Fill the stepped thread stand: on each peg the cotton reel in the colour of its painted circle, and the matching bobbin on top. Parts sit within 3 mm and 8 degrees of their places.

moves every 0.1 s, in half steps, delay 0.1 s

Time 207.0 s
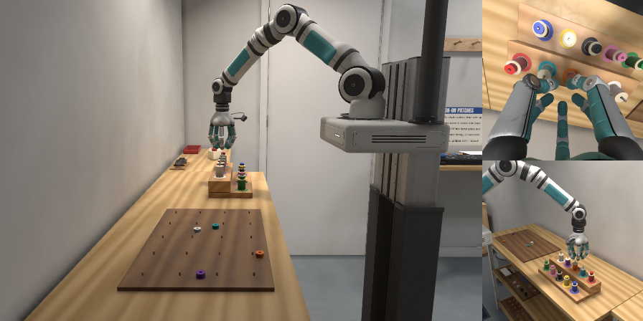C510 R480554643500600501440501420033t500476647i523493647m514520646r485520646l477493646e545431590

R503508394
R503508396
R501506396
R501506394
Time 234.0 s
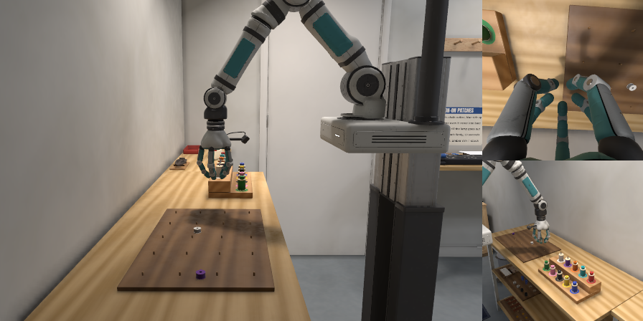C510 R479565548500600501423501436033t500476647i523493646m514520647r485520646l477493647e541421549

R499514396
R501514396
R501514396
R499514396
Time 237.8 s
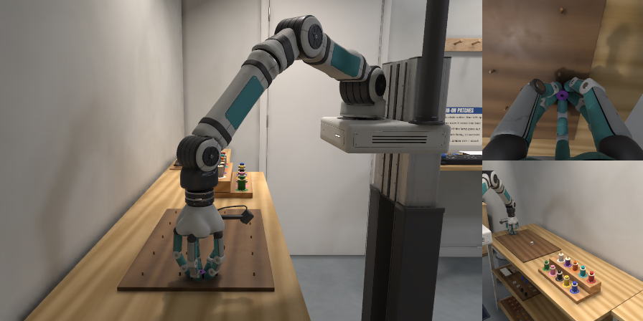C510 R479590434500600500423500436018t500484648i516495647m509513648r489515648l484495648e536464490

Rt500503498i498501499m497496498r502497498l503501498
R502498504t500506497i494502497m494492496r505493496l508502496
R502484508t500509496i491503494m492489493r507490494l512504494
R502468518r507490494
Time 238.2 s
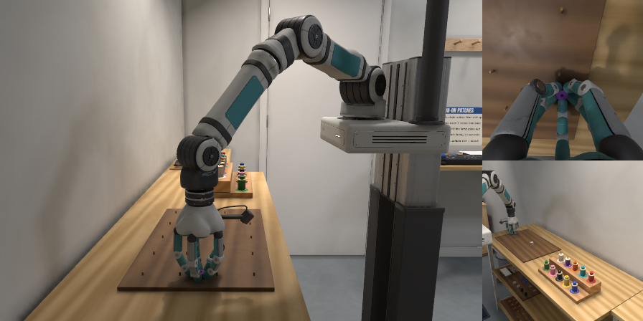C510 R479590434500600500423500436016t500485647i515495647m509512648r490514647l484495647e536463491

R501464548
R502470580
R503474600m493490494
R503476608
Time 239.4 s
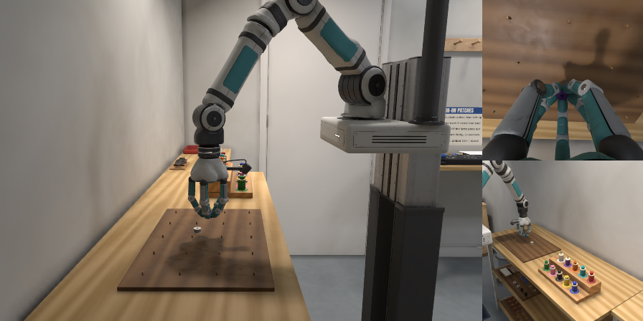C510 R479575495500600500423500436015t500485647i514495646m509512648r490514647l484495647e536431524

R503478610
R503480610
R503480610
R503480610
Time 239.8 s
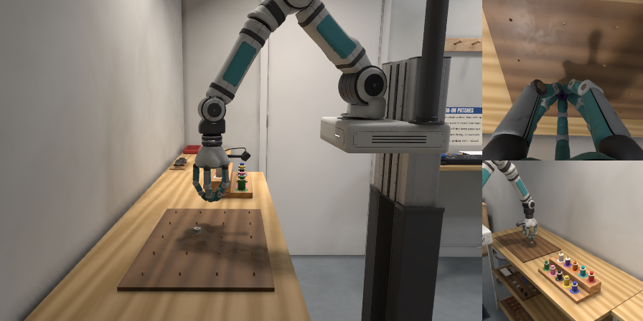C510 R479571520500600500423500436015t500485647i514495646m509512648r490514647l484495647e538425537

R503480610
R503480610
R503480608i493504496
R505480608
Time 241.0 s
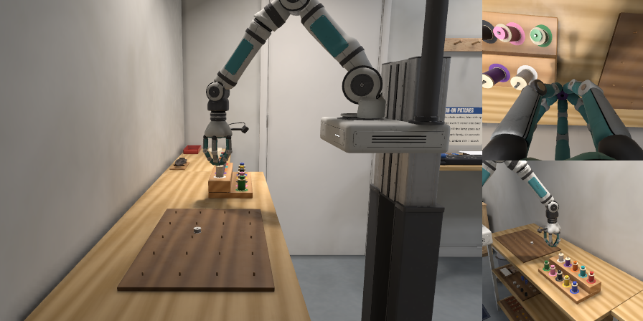C510 R479558593500600500423500436015t500485647i514495646m509512648r490514647l484495647e545421570

R503480610
R505482606
R504490594
R502500578
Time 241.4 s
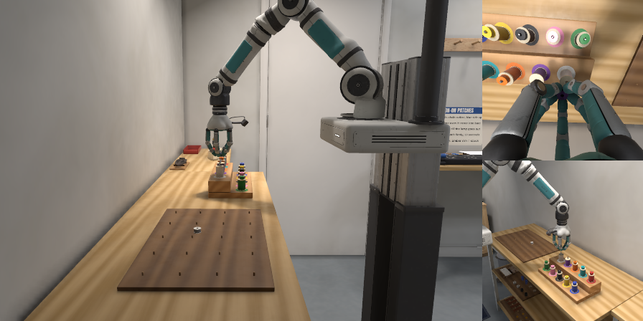C510 R479554617500600500423500436015t500485647i514495646m509512648r490514647l484495647e545425580

R501514548
R501522520
R502516506
hold
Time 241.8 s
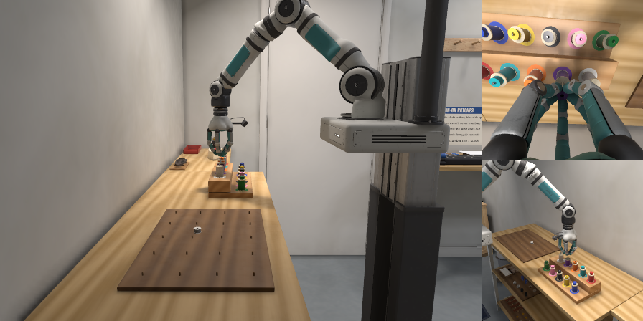C510 R479558626500600500423500436015t500485647i514495646m509512648r490514647l484495647e543428584

hold
hold
hold
hold
R502498496
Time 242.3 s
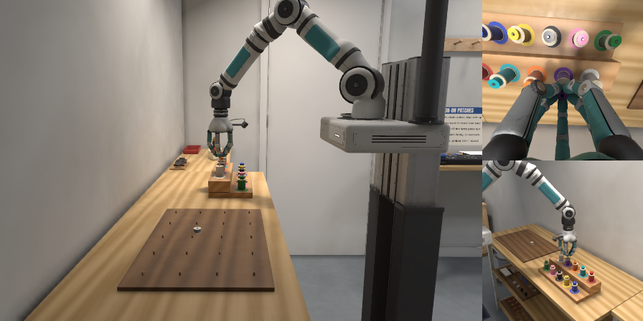C510 R479558626500600500423500436015t500485647i514495646m509512648r490514647l484495647e543428584

hold
hold
R502498498
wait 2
R502502500
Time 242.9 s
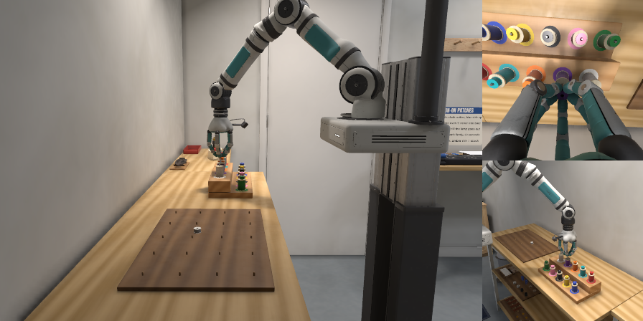C510 R479558626500600500423500436015t500485647i514495646m509512648r490514647l484495647e543428584

R502506498
R502508498
R502508498
R502510500
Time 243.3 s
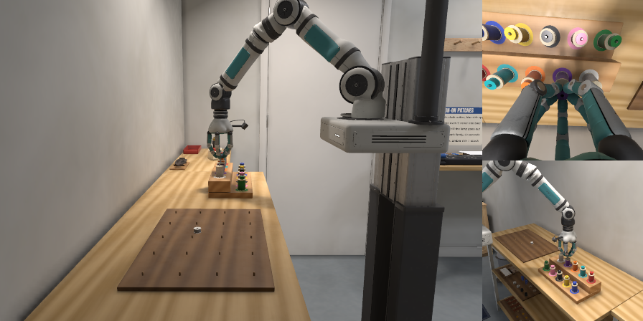C510 R479560626500600500423500436015t500485647i514495646m509512648r490514647l484495647e543429584

R502510500
R502508500
R502508498
R504510498
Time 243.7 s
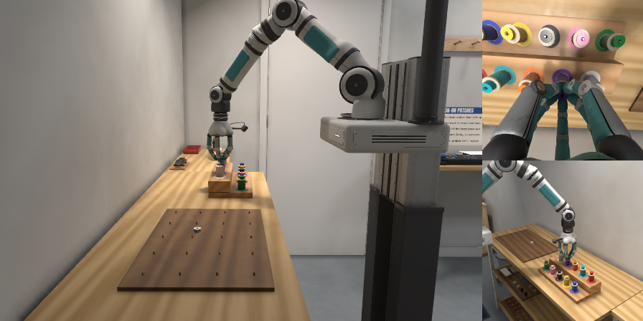C510 R479562626500600500423500436015t500485647i514495646m509512648r490514647l484495647e542430585

R504508498
R502504500
Rt499508496i493503497m493489493r507490494
hold
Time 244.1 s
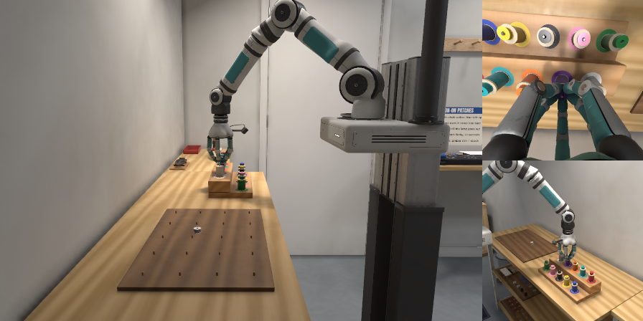C510 R479564626500600500423500436015t500485647i514495646m509512648r490514647l484495647e541431585

hold
Rt499505497i495502497m495493495r504493496l507502496
Rt500501499i499501499m499498499r501498499l502500499
Rt500499500i501500500m500501500r500501500l499500500
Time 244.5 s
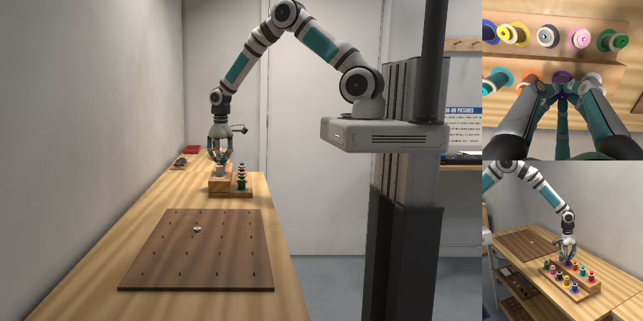C510 R479564626500600500423500436016t500485647i514495647m509512648r490514647l484495647e541431585

Rm500501500r500501500
Rt500499500i501500500m500501500r500501500l499500500
Rm501501500r499501500
Rt500496499i504499499m502503499r498503499l497499499
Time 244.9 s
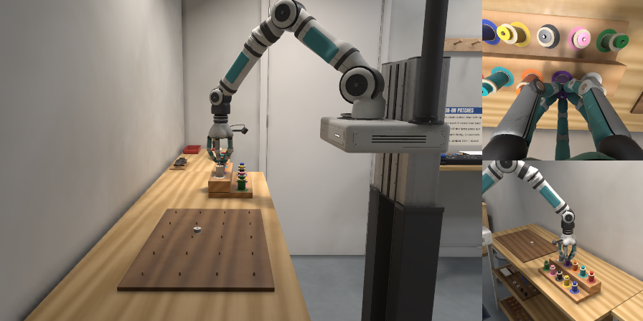C510 R479564626500600500423500436019t500483647i516495647m510514648r489515648l483495648e541431585

Rt500494499i507498499m505506499r496505499l494498499
Rt500493499m505506499
Rt500496500m503504500r498503500
Rr499501500
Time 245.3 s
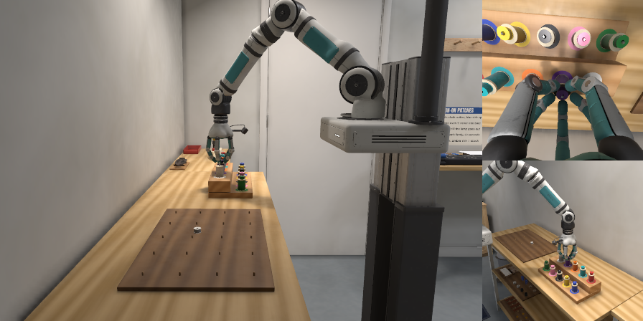C510 R479564626500600500423500436031t500477646i521493646m514519647r486520647l478493646e541431585

hold
R502494500
R502478498
R502460492
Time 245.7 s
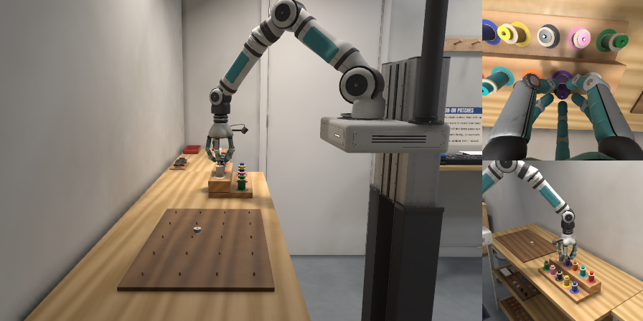C510 R479562626500600500423500436033t500476646i523493646m514520647r485520647l477493647e542430585

R501448470
R497452446
R494480420
R494506406
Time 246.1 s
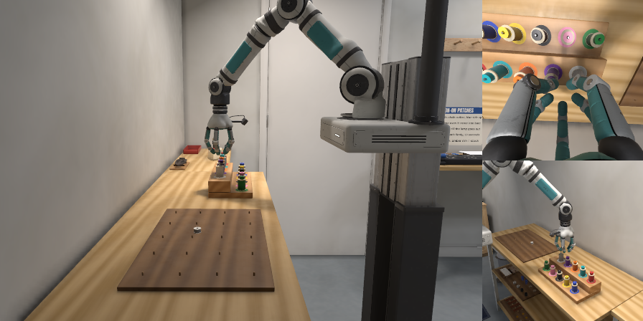C510 R478554614500600500423500436033t500476646i523493646m514520647r485520647l477493647e545424578

R494520400
R492522400
R494524402
R496524402
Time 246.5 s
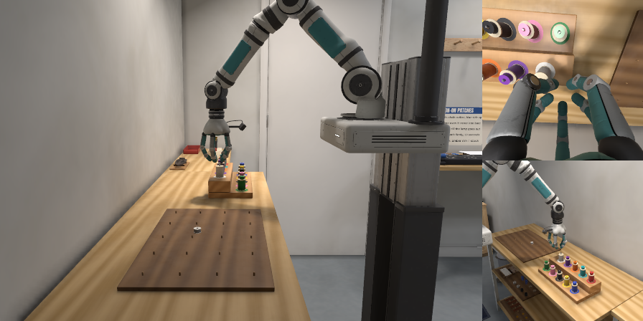C510 R477559592500600501423501436033t500476646i523493646m514520647r485520647l477493647e543423569

R494524402
R494524402
R494524402
R492522404
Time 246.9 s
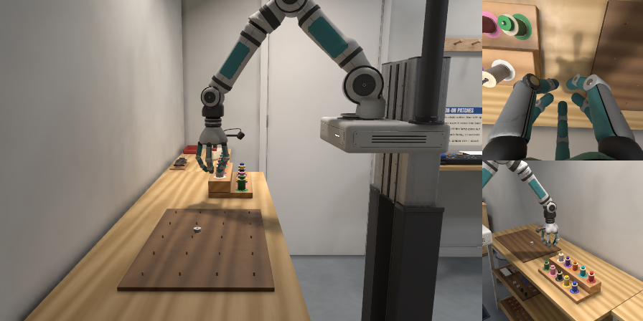C510 R475565570500600501423501436033t500476646i523493646m514520647r485520647l477493647e539424559

R494522404
R496524402
R494524402
R494524404
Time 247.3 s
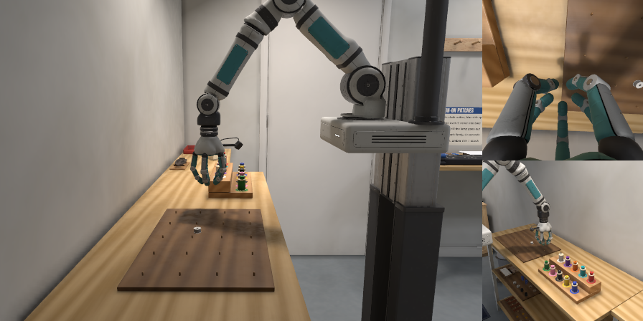C510 R473570548500600501423501436033t500476646i523493646m514520647r485520647l477493647e535427549

R494524404
R492522404
R494522404
R494524404
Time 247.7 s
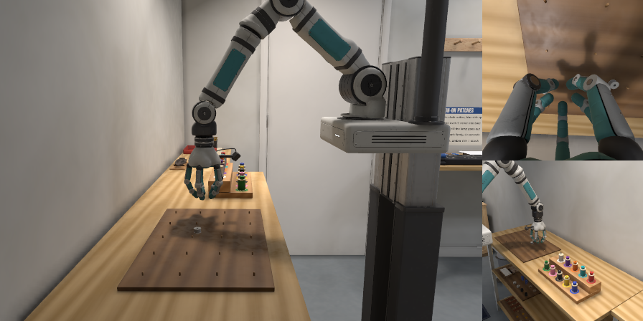C510 R472576526500600501423501436033t500476646i523493646m514520647r485520647l477493647e531432537

R492524404
R494522408
R496520418
R496520436
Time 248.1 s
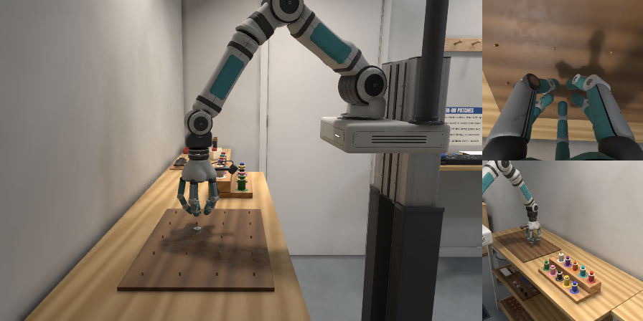C510 R470582505500600501423501436033t500476646i523493646m514520647r485520647l477493647e529438526

R499520460
R499516478
R500508492
hold
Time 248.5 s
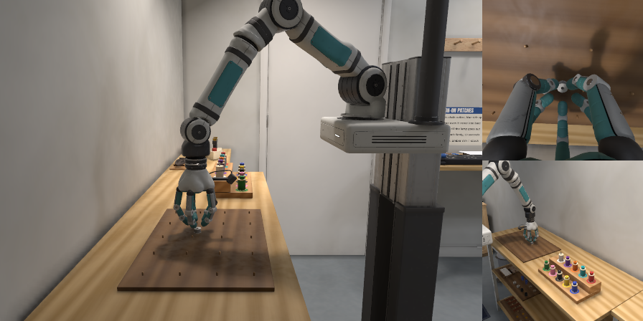C510 R469586498500600500423500436033t500476646i523493646m514520647r485520647l477493647e527442522

hold
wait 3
R502496504
R502496506
hold
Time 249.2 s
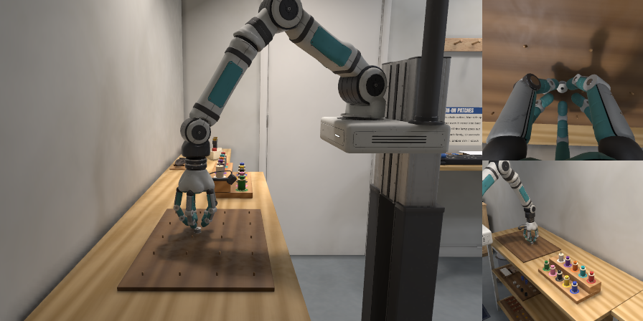C510 R469585499500600500423500436033t500476646i523493646m514520647r485520647l477493647e527442522

hold
R504512502m499499499r500499500l501500500
R504524502t500504500i497501500m497496499r502497500l504501500
R502524500t500505500i496501500m497495500r503496500l505501500
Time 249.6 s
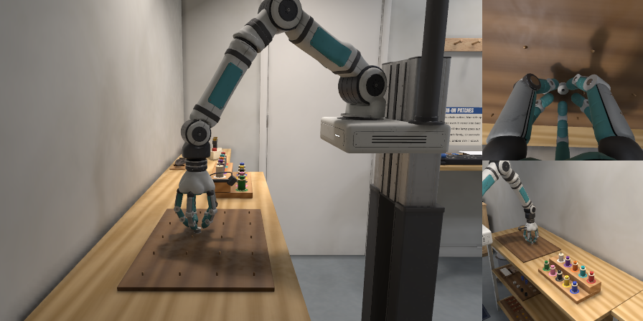C510 R470588499500600500423500436031t500477646i522493646m514519646r486519647l477493647e526444522

R502516500t500505500r503496500l505501500
R502506502t500505500i496501500m497496500r503496500l505502500
Rt500505500i496501500m496496500r503496500l505502500
Rt500505500i496502500m497496500r503496500l505502500
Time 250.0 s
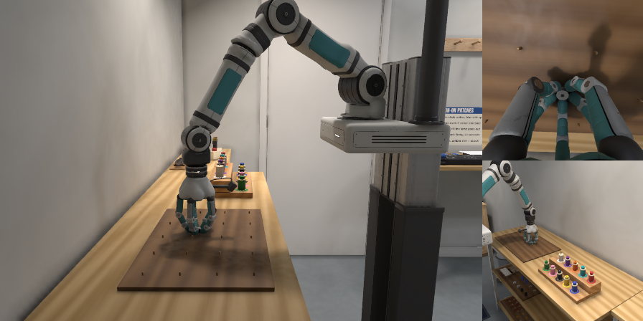C510 R470591499500600500423500436019t500483647i518494646m510514647r489515647l483495647e525445521

Rt500503500i496502500r504496500l505502500
Rt500500499i496502500m500500499r501500499l501500499
R502498502t500503498i497501498m497496497r503496497l504501497
R504484506t500507497i493502496m493492495r505492495l509503495
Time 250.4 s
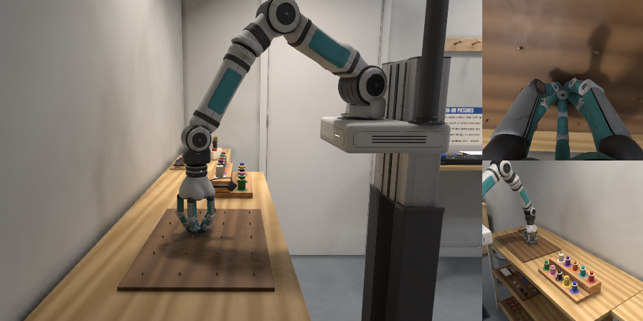C510 R470590499500600500423500436018t500484647i516495647m510513647r490514647l484495647e526445521

R504468514t500508496i491503494m492490494r507490494l511504494
R505462542
R508466572l510503495
R510468592i493503496
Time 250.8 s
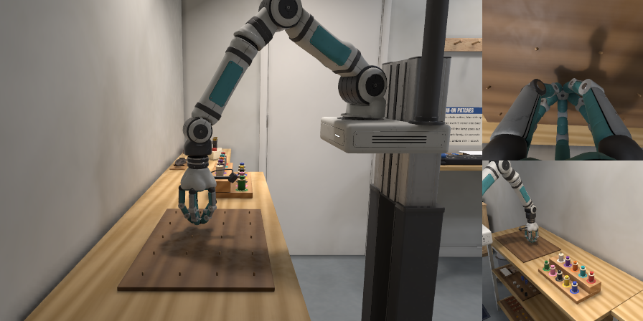C510 R471583507500600500423500436015t500485646i515495646m509513647r490513647l485496647e528439527

R510470600t500507497
R510472600
R510472600
R512472600
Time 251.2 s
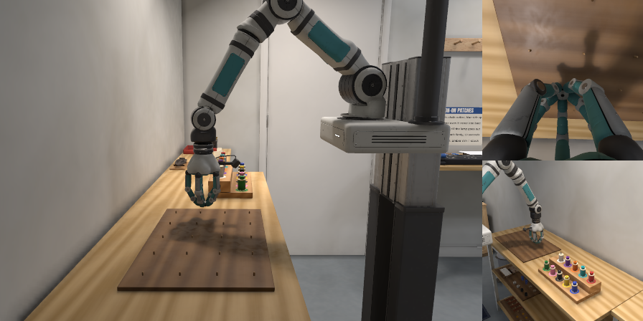C510 R472577530500600500423500436015t500485647i515495646m509512647r490513647l485495647e531432539

R512470600
R511470602
R511472602
R510472600
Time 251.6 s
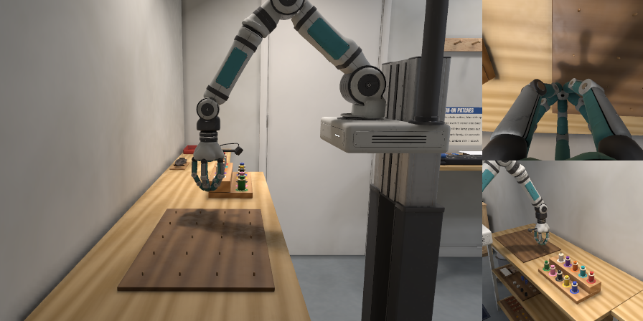C510 R474571552500600500423500436015t500485647i515495646m509512647r490513647l485495647e535427551

R512472600
R512472600
R510472600
R510472600
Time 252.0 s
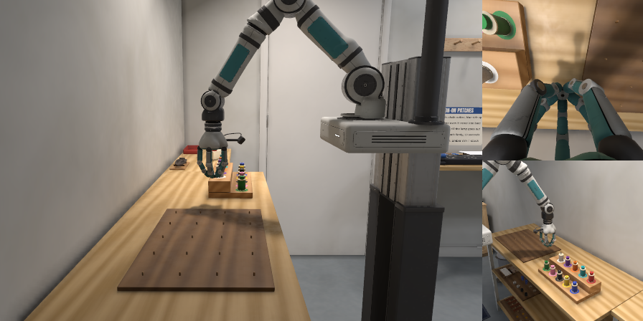C510 R476565574500600500423500436015t500485647i515495646m509512647r490513647l485495647e539424562

R510472600
R510472600
R510472598
R512476588
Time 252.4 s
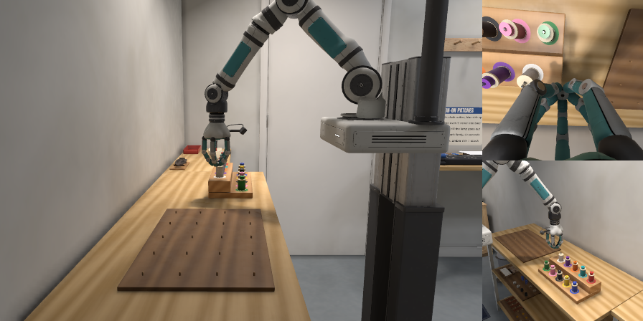C510 R478559596500600500423500436015t500485647i515495646m509512647r490513647l485495647e543423571

R510482574
R507494552
R505504530
R502504512
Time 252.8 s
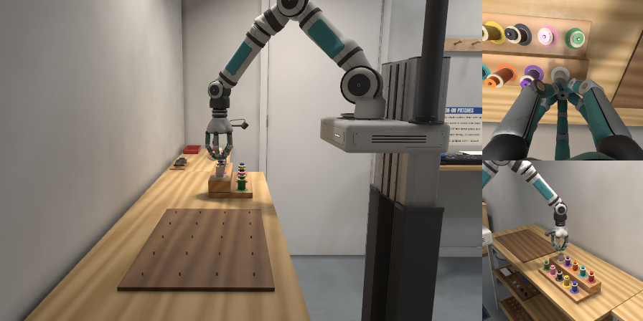C510 R479558609500600500423500436015t500485647i515495646m509512647r490513647l485495647e544424576

hold
hold
R502498500i493504496r506492495l510502495
hold
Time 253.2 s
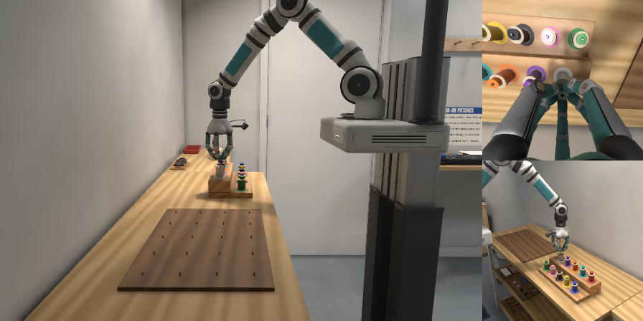C510 R479558609500600500423500436015t500485647i515495646m509512647r490513647l485495647e544424576

R502502500
R502506498
R502508498
R502510498
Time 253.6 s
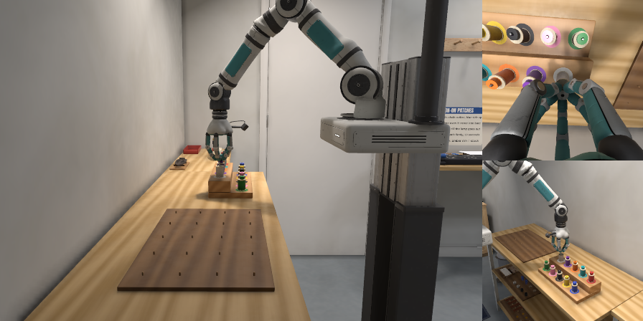C510 R479559609500600500423500436015t500485647i515495646m509513647r490513647l485495647e543425577

R502510498
R502508500
R502508500
R502510500
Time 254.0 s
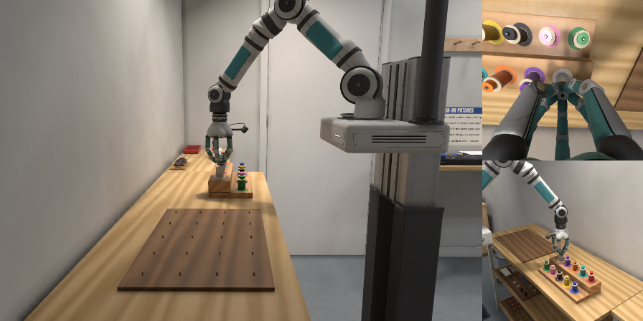C510 R479562609500600500423500436015t500485647i515495646m509513647r490513647l485495647e542426577

R502510500
R502508500
R502504500
R502502500
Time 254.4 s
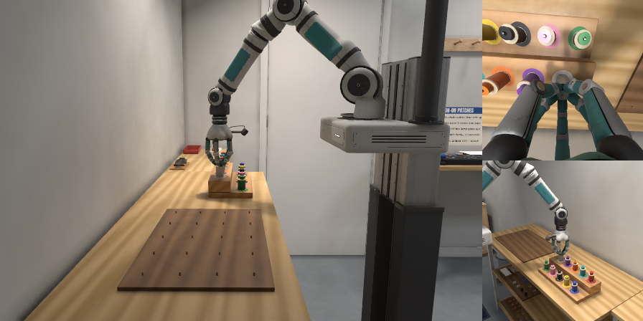C510 R479564609500600500423500436015t500485647i515495646m509513647r490513647l485495647e541427578

hold
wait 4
R502498498
hold
hold
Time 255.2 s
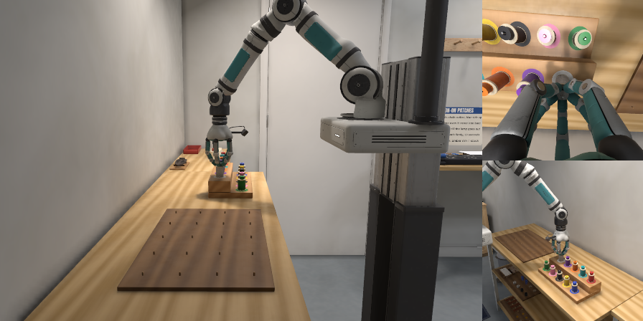C510 R479564609500600500423500436015t500485647i515495646m509513647r490513647l485495647e541427578

Ri493503496m494491495r507493495
Rt500504498i496501498m497496498r503497498l505501498
Rt500499500i500501500m499500500r499500500l500500501
Ri501500500m500501500l499500500
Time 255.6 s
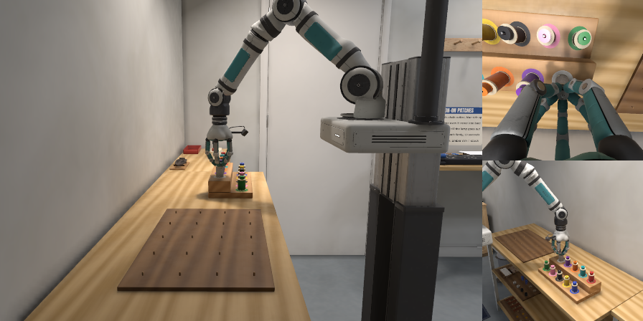C510 R479564609500600500423500436017t500484647i516495646m509513647r490514647l484495647e541427578

Rt500499500r499500500
Ri501500499m501501499r500501499l499500499
Rt500498499i502499499r500501499l499499499
Rt500494499i505498500m504505499r497505499l495498499
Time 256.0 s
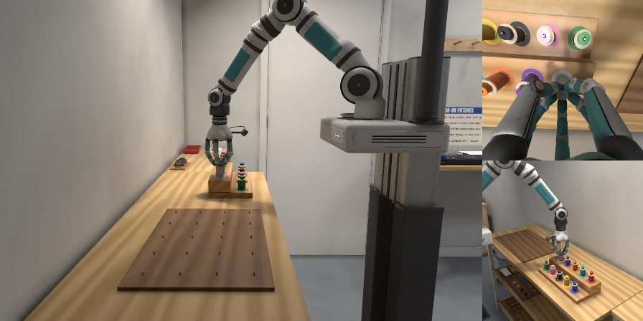C510 R479564609500600500423500436020t500483647i517495646m510514647r489515647l483495647e541427578

Rt500491500i508497501m505507500r496507500l492497500
Rt500490500i511497501m506509500r494509500l490497500
Rt500492500m505507500l492497500
hold
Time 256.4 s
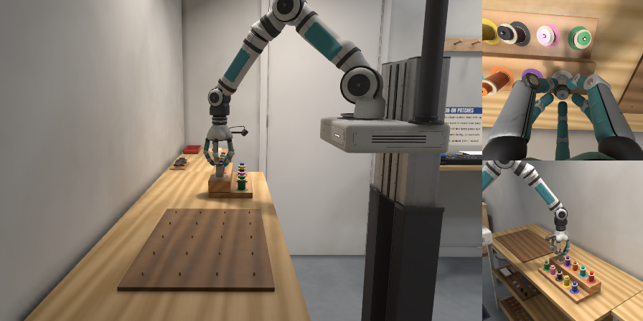C510 R479564609500600500423500436040t500472646i527492646m516522646r484523646l474491646e541427578

Ri502499500l497499500
R504486500
R504468500
R520454499
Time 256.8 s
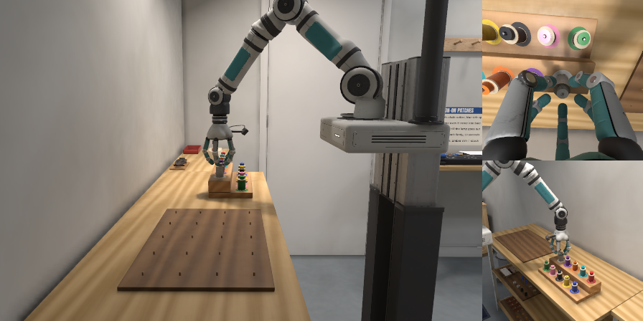C510 R479561609500600500423500436044t500470646i529491646m517524646r482524646l472490646e543425577

R546444499
R570440500
R584442500
R590446500
